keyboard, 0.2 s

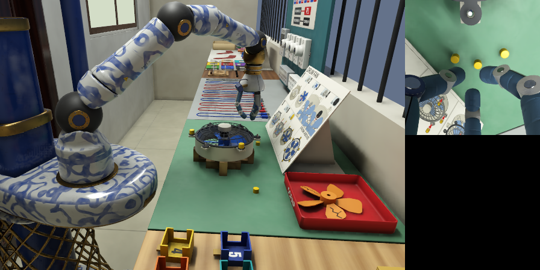R 173 340 1036, 0 100 0, -40 0 92, 19, tips 0 -18 147, 16 8 147, -15 9 147. Base. Camera 1256, 0 38 93, 100 -1 0

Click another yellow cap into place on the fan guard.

> d6 f35 w20
